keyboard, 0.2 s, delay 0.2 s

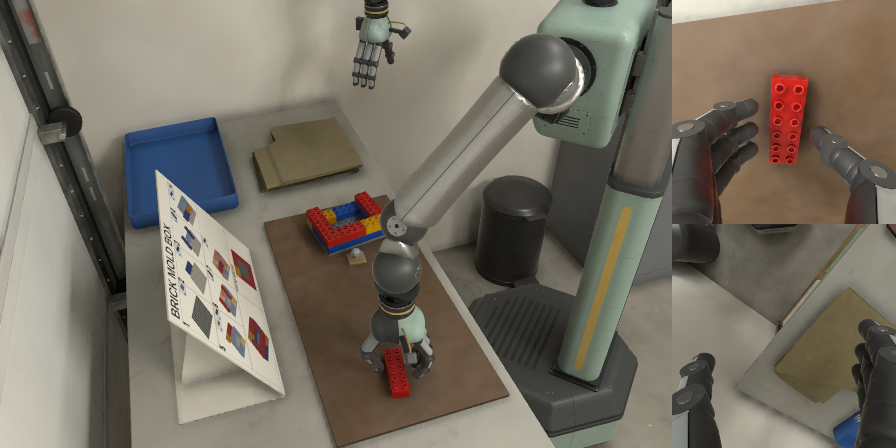R 70 704 1486, 0 100 0, -52 0 -85, 126, tips 0 -75 145, 23 74 147, 0 74 147, -23 74 147. L 61 893 684, 1 100 -1, -100 1 -10, 47, tips 0 33 145, 23 -31 147, 0 -31 147, -23 -32 147. Base. Camera 938, -4 64 77, 100 6 0

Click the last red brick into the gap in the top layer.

L> f1 x15 thumb 0 -3 0 index 0 4 0 middle 0 3 0 ring 0 4 0
